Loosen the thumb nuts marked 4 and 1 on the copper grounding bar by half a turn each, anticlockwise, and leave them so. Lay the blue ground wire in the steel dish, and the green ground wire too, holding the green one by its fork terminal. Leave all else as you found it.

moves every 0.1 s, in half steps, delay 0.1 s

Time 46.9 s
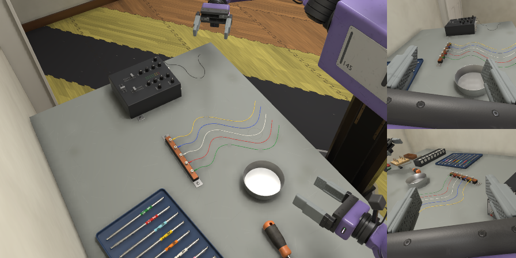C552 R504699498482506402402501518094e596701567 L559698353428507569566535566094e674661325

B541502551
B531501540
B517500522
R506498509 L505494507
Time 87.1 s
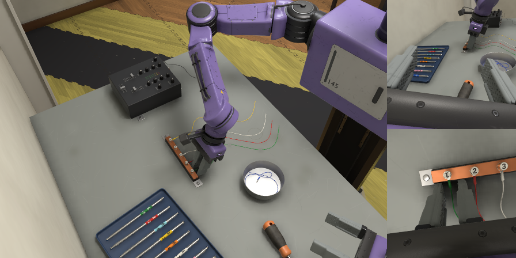C552 R495745398471594482447500585020e500677489 L562699330418507557555535576094e680661322

hold
hold
hold
hold
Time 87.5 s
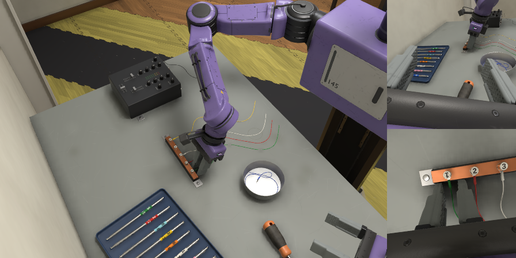C552 R495745398471594482447500585020e500677489 L562699330418507557555535576094e680661322

hold
hold
hold
hold
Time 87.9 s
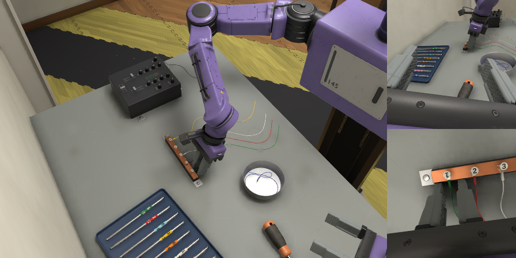C552 R495745398471594482447500585020e500677489 L562699330418507557555535576094e680661322

R500500500500500500480
hold
hold
hold
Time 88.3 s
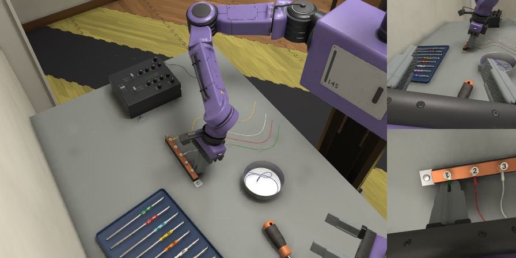C552 R495745398471594482447500585002e500677489 L562699330418507557555535576094e680661322

hold
R504500503
R509500506
R516500511
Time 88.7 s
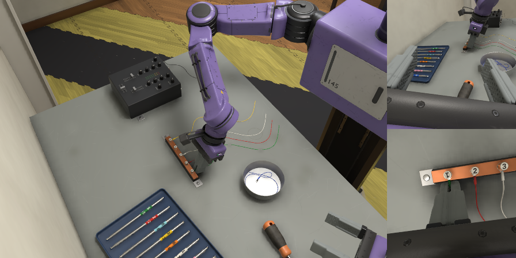C552 R495745398471594482447500585002e500677489 L562699330418507557555535576094e680661322

R520498514
R522492514
R522482512
R518468512
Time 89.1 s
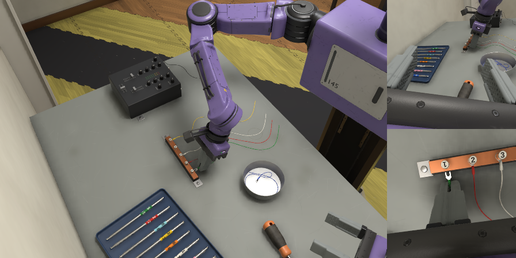C552 R498745400471594482447500585002e500677491 L562699330418507557555535576094e680661322

R515454509
R511438508500498500500
R509422506
R509408506500494500500
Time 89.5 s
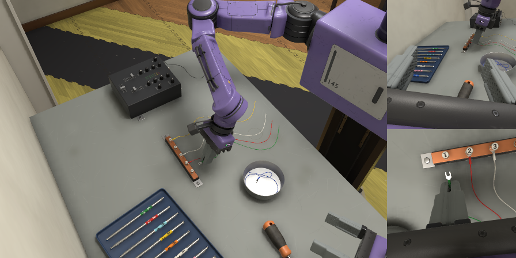C552 R501737401471594482447500585002e500674493 L562699330418507557555535576094e680661322

R511396506502490498500
R515386507502486498500
R523380510502484498500e506464513
R530376514500482498500e508464512
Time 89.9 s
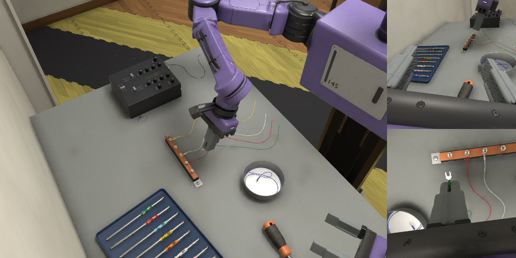C552 R503720402472594480443500582002e501667496 L562699330418507557555535576094e680661322

R533374518500480498500
R535372519502476498500
R538374517502474498500
R540376516502472500500
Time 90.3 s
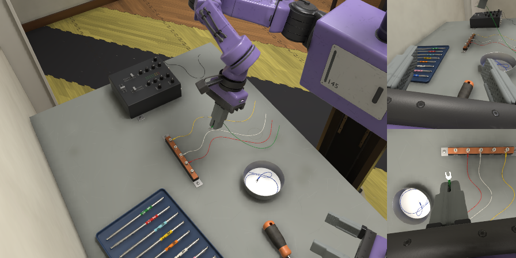C552 R508698405475594477434500575002e503660498 L562699330418507557555535576094e680661322

R538380513500472500500
R537384511500472500500
R537390509500472500500
R535400507500472500500
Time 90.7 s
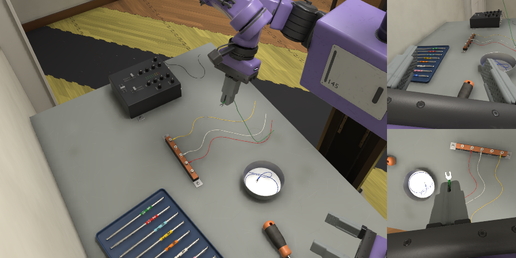C552 R515677408479594474422500563002e505652499 L562699330418507557555535576094e680661322

R536408505498472500500
R535416498498474500500
R534424492498476500500
R536434482498478502500
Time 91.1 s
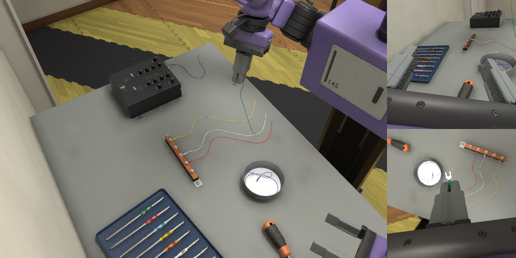C552 R521660408484594470413500549002e507645497 L562699330418507557555535576094e680661322

R537444474498478502500
R539456467498482502500
R540464461498484500500
R541472455498488500500e508478447
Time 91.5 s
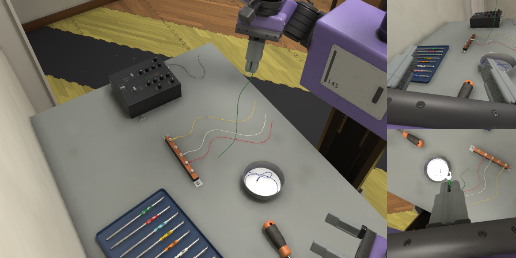C552 R527649405487594467407500537002e509639492 L562699330418507557555535576094e680661322

R541478453498490500500e508480445
R539484452e508482445
R535490452
R533494453500498500500
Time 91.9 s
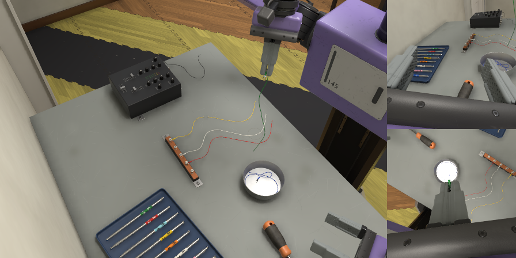C552 R535645396489593466405500531002e511634482 L562699330418507557555535576094e680661322

R529496454
R526498458
R521498463
R516500470
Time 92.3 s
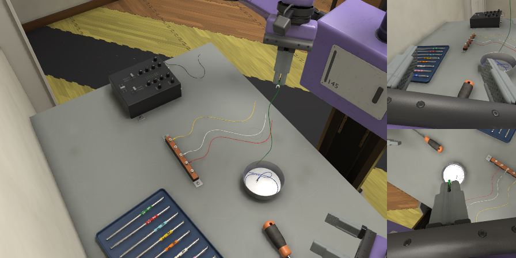C552 R540644388490594466405500530002e513632474 L562699330418507557555535576094e680661322

R512498480
R506500487
hold
hold
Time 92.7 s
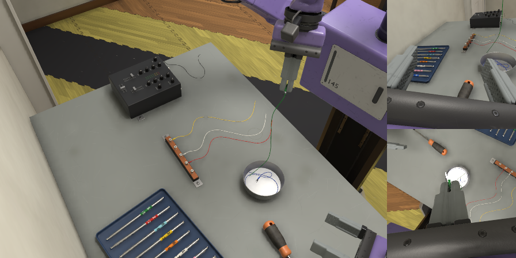C552 R542644384490593466405500530002e514631470 L562699330418507557555535576094e680661322

hold
hold
hold
hold
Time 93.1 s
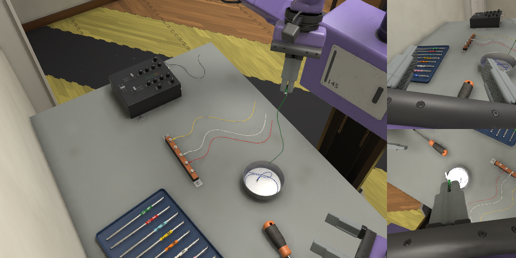C552 R542644384490593466405500530002e514631469 L562699330418507557555535576094e680661322

hold
hold
hold
hold
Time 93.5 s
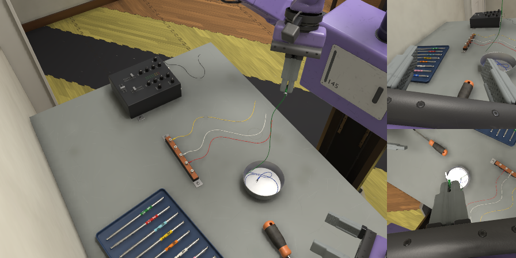C552 R542644384490593466405500530002e514631469 L562699330418507557555535576094e680661322

hold
hold
hold
hold
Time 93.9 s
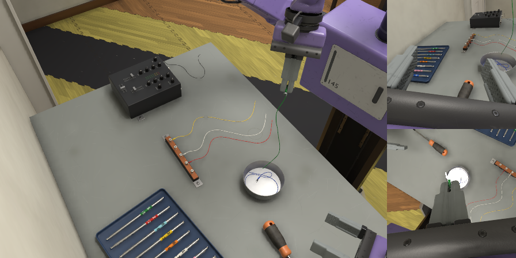C552 R542644384490593466405500530002e514631469 L562699330418507557555535576094e680661322

hold
hold
hold
hold
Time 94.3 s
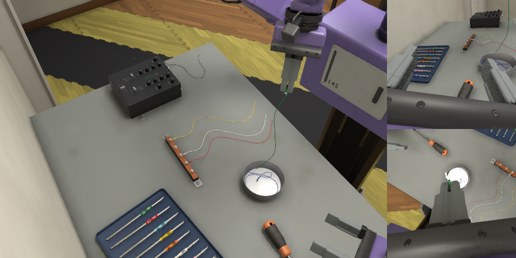C552 R542644384490593466405500530002e514631469 L562699330418507557555535576094e680661322

hold
hold
hold
hold
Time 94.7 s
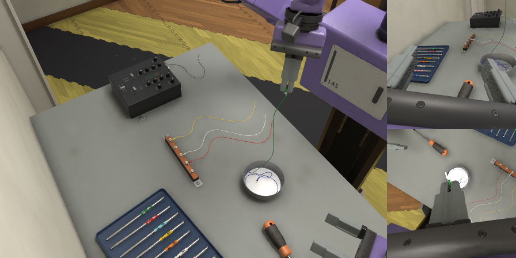C552 R542644384490593466405500530002e514631469 L562699330418507557555535576094e680661322

hold
hold
hold
hold
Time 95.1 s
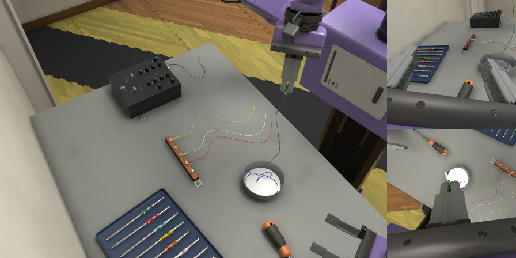C552 R542644384490593466405500530002e514631469 L562699330418507557555535576094e680661322

hold
hold
hold
hold
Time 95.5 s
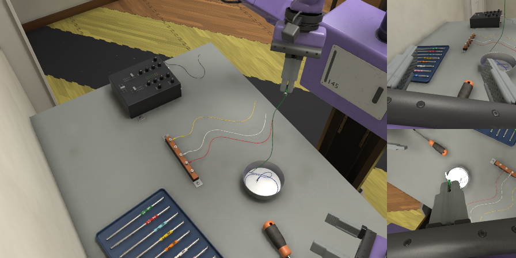C552 R542644384490593466405500530002e514631469 L562699330418507557555535576094e680661322

hold
hold
hold
hold
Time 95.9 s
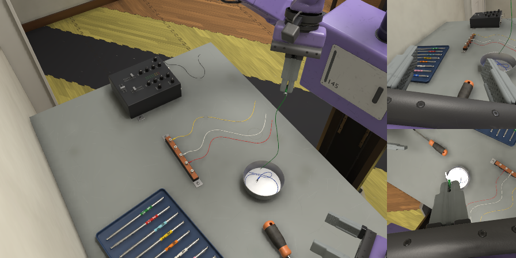C552 R542644384490593466405500530002e514631469 L562699330418507557555535576094e680661322

hold
hold
hold
hold
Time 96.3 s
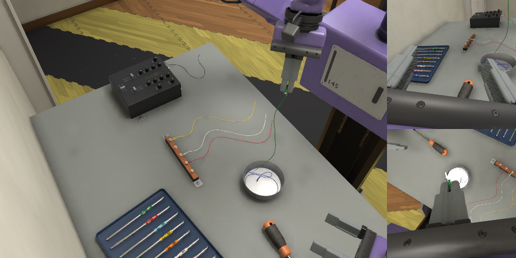C552 R542644384490593466405500530002e514631469 L562699330418507557555535576094e680661322

hold
hold
hold
hold
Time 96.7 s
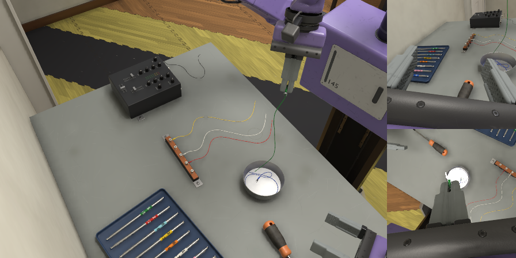C552 R542644384490593466405500530002e514631469 L562699330418507557555535576094e680661322

hold
hold
hold
hold
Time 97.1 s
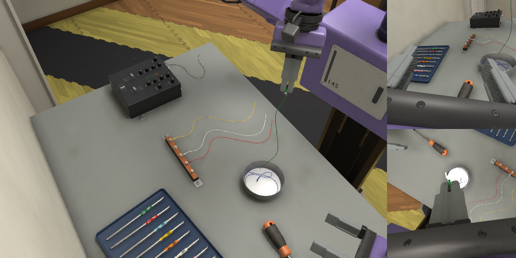C552 R542644384490593466405500530002e514631469 L562699330418507557555535576094e680661322

hold
hold
hold
hold
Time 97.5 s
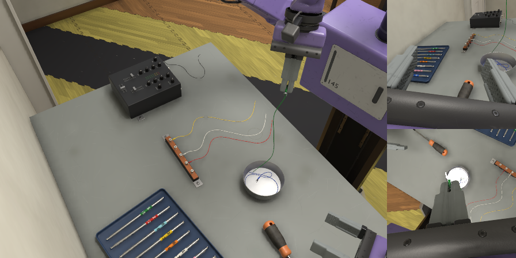C552 R542644384490593466405500530002e514631469 L562699330418507557555535576094e680661322

hold
hold
hold
hold
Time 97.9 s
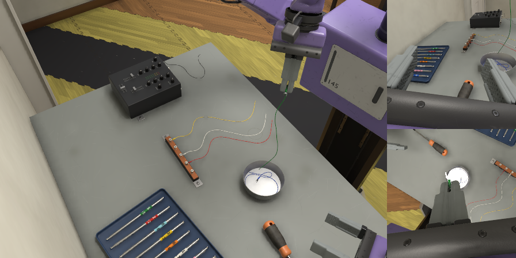C552 R542644384490593466405500530002e514631469 L562699330418507557555535576094e680661322

hold
hold
hold
hold
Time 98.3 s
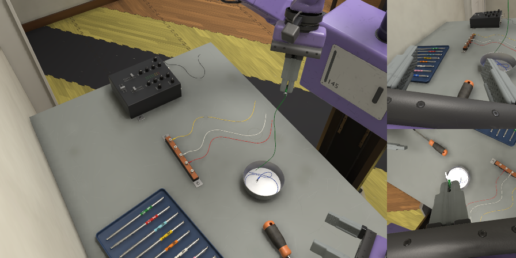C552 R542644384490593466405500530002e514631469 L562699330418507557555535576094e680661322

hold
R498512502
R493526505
R484554507
